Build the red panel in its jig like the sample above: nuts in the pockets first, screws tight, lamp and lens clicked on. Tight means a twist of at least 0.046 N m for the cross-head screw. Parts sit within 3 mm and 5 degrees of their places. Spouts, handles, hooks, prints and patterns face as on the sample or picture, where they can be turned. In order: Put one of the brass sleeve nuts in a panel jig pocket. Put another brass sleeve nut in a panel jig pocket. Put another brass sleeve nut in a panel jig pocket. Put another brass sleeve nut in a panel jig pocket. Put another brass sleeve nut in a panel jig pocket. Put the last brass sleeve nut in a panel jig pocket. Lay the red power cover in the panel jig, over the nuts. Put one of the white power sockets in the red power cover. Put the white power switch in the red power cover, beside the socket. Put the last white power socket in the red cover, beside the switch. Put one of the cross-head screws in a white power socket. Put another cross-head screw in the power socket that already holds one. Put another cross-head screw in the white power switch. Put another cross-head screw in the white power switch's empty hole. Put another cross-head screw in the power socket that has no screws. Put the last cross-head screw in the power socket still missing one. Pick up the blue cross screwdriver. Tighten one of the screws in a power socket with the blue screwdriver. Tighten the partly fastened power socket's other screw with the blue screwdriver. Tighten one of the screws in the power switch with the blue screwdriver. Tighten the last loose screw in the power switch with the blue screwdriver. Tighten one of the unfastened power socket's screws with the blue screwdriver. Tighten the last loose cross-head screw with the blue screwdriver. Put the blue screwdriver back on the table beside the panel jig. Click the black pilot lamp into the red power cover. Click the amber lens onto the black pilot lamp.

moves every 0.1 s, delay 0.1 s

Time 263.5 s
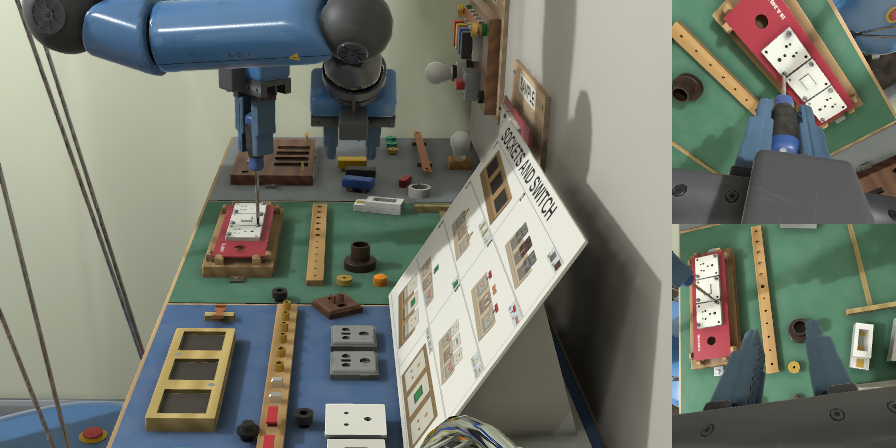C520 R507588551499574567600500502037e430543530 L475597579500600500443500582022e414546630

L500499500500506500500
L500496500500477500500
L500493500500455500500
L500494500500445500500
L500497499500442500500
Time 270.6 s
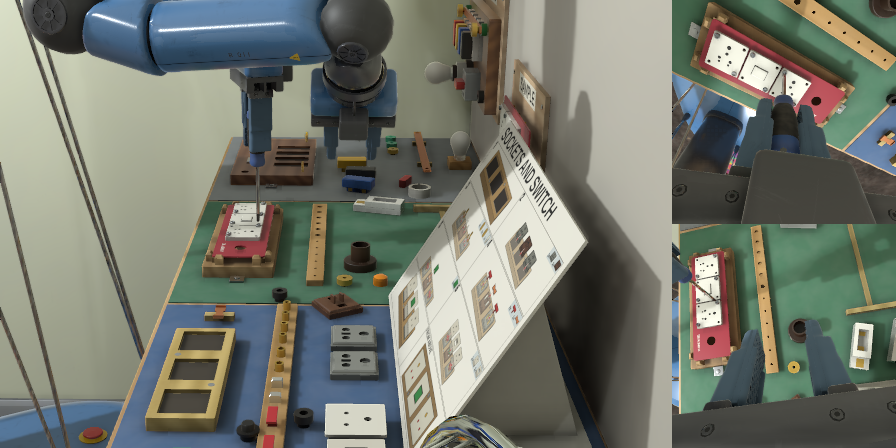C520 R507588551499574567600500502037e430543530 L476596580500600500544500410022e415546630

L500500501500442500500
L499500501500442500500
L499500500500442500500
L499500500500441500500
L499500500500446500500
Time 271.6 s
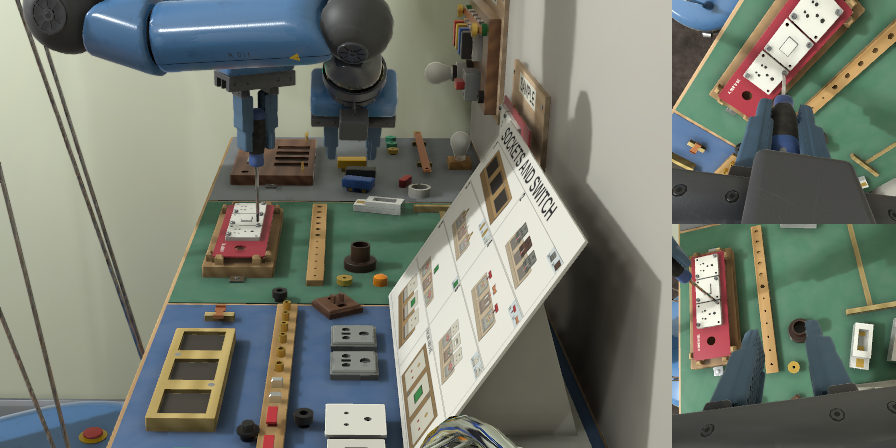C520 R507588551499574567600500502037e430543530 L475596580500600500586500551022e414546631

L500507500500506500500
L500504500500526500500
L500503500500547500500
L500502500500557500500
L500502500500559500500
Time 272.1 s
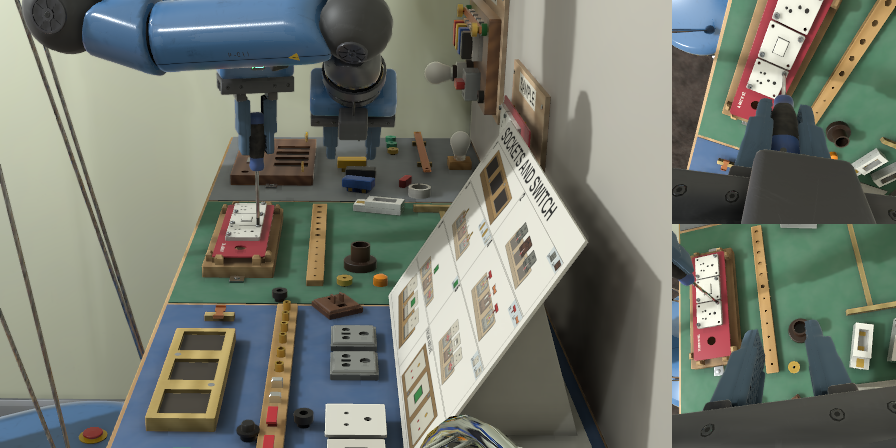C520 R507588551499574567600500502037e430543530 L476597580500600500599500515022e414546630

L500502500500558500500
L500502500500558500500
L500502500500559500500
L500502500500559500500
L500502500500559500500
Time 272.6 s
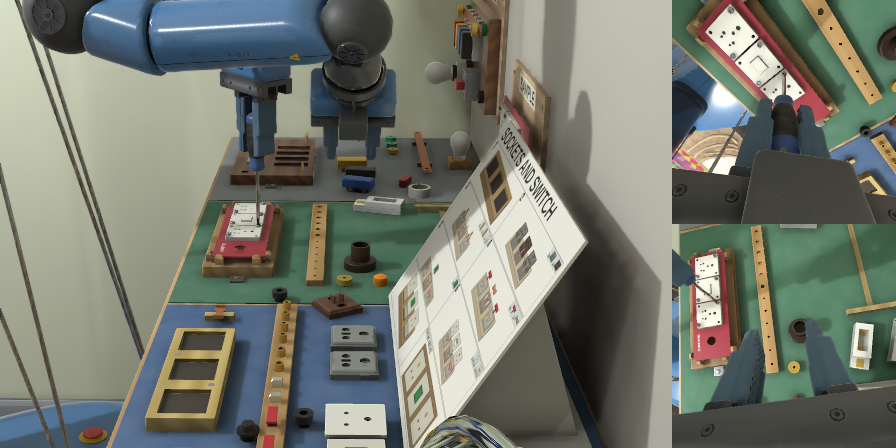C520 R507588551499574567600500502037e430543530 L476597580500600500557500418022e414546630

L500502500500559500500
L500502499500559500500
L500502499500559500500
L500502500500559500500
L499502500500559500500
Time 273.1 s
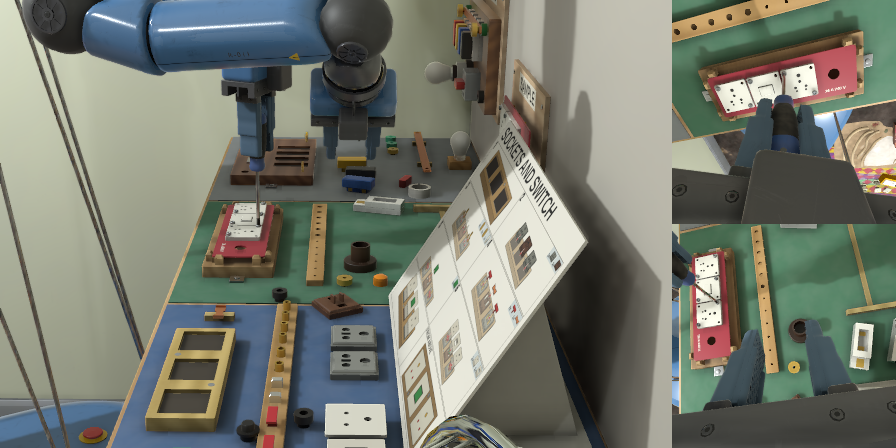C520 R507588551499574567600500502037e430543530 L476597579500600500451500413022e415546630

L499502500500559500500
L499502500500559500500
L499502500500558500500
L499502500500558500500
L499502500500559500500
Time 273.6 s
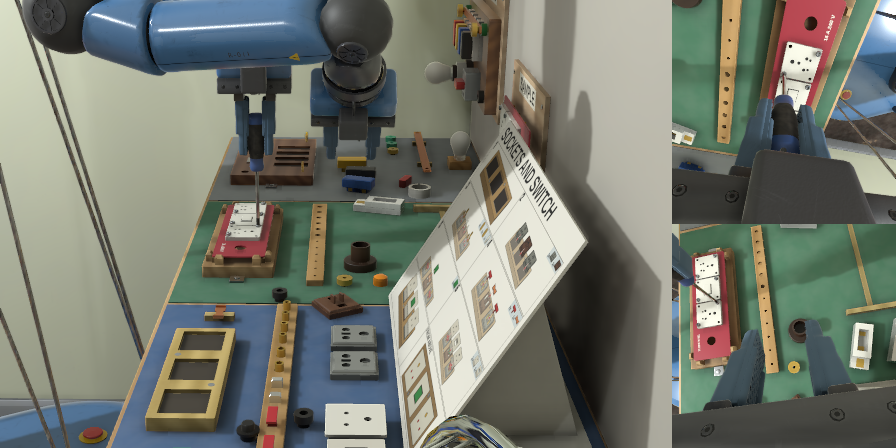C520 R507588551499574567600500502037e430543530 L476597579500600500400500506022e415546630

L499502500500559500500
L499502501500559500500
L500502501500555500500
L500501501500533500500
L500500500500507500500
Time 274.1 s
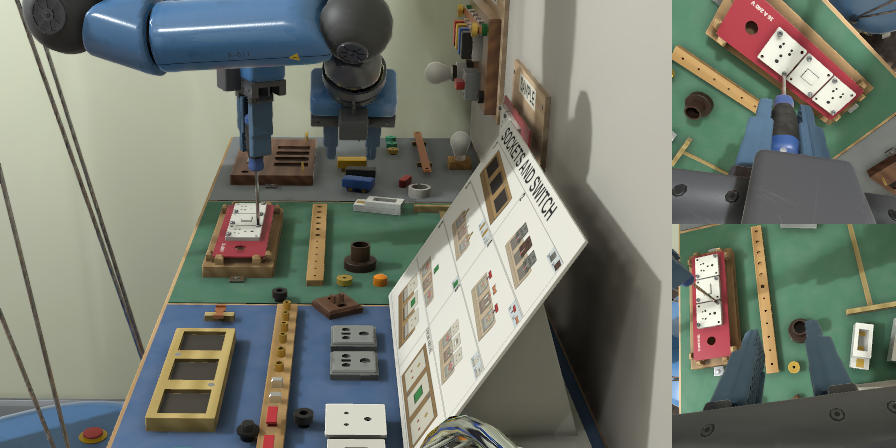C520 R507588551499574567600500502037e430543530 L475597579500600500459500591022e414546630

L500496500500478500500
L500493500500455500500
L500494500500444500500
L500498500500442500500
L501499499500442500500
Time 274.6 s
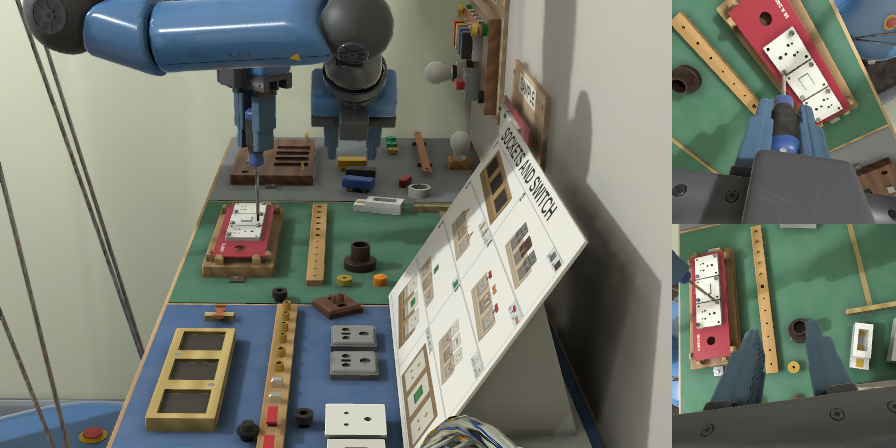C520 R508588551498574567600500502037e430543530 L475596579500600500421500562022e414546630

L501500499500442500500
L500500500500442500500
L500500501500442500500
L500500501500441500500
L500500500500441500500
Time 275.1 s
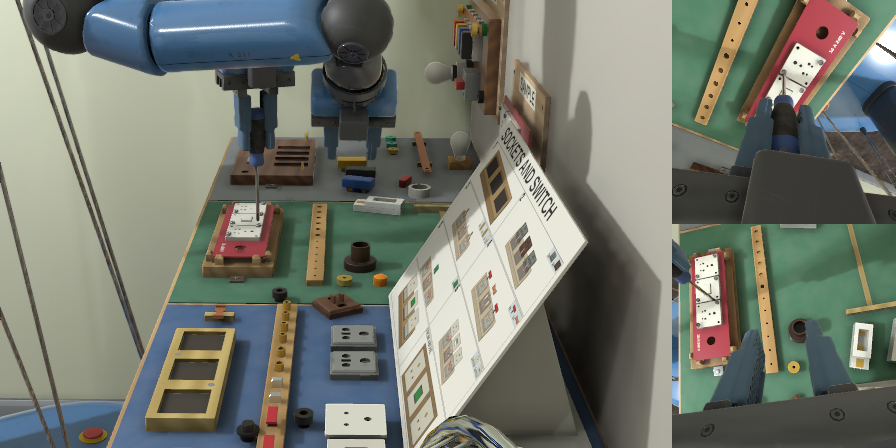C520 R508588551498574567600500502037e430543530 L476596579500600500410500456022e415546630

L501500500499442500500
L500500500499442500500
L500500501500442500500
L500500501500442500500
L500500500500441500500
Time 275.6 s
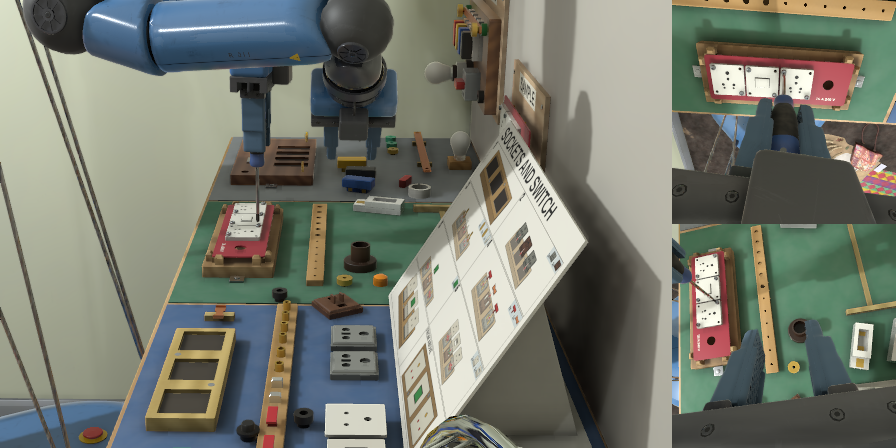C520 R508588551498574567600500502037e430543530 L476596579500600500500500400022e415546630

L499500500500441500500
L499499500500442500500
L499499501500442500500
L499500501500442500500
L500500500500442500500
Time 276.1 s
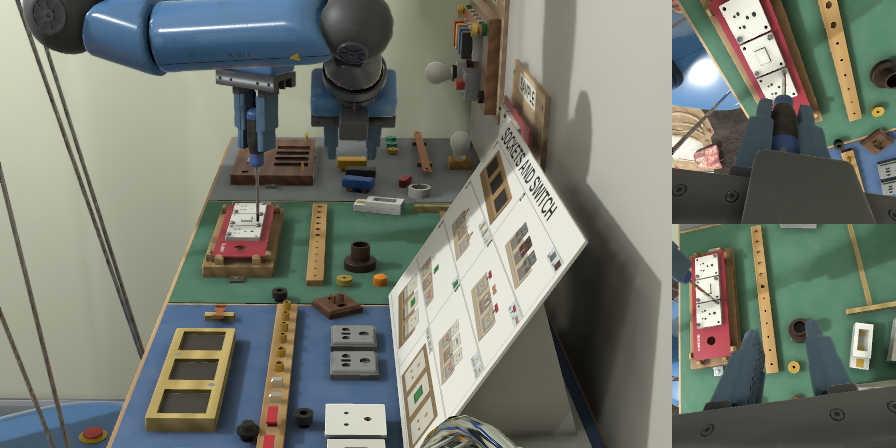C520 R507588551499574567600500502037e430543530 L476596580500600500590500457022e415546630

L500500500500441500500
L499500500500446500500
L499500500500467500500
L500500500500488500500
hold
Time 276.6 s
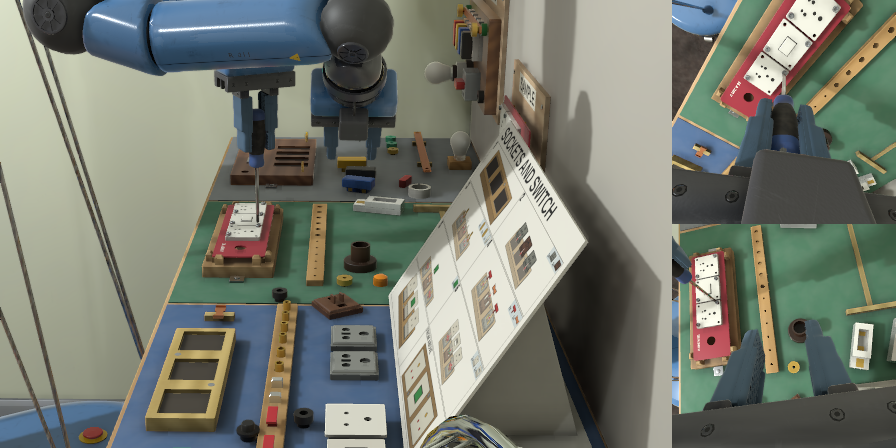C520 R508588551499574567600500502037e430543530 L475596580500600500587500549022e414546631

hold
L499503500500501500500
L499506500500506500500
L500504500500525500500
L500502500500545500500
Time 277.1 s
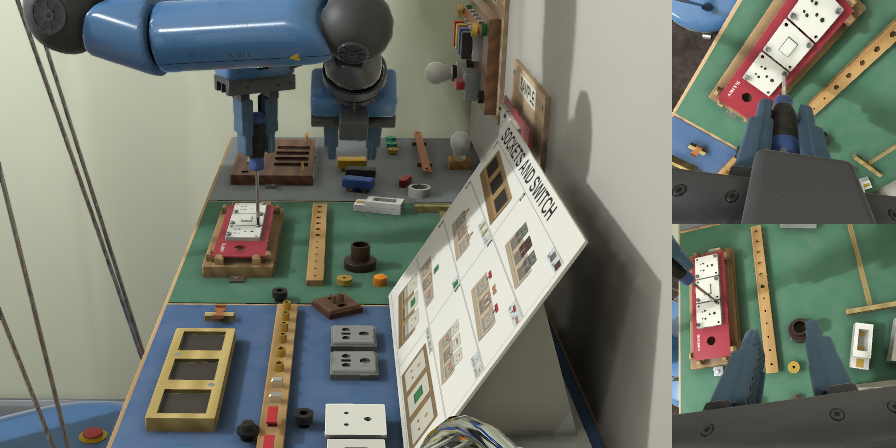C520 R507588551499574567600500502037e430543530 L475597580500600500588500548022e414546631

L500502500500553500500
L500502500500555500500
L500502500500555500500
L500502500500555500500
L500502500500556500500
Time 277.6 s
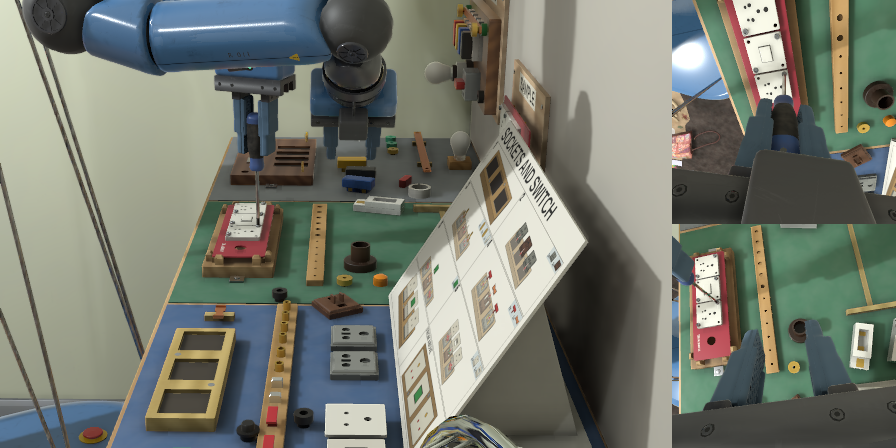C520 R507588551499574567600500502037e430543530 L476597580500600500590500456022e414546630

L500502500500556501500
L500502500500555501500
L500502500500555500500
L500502500500556500500
L500502500500556500500
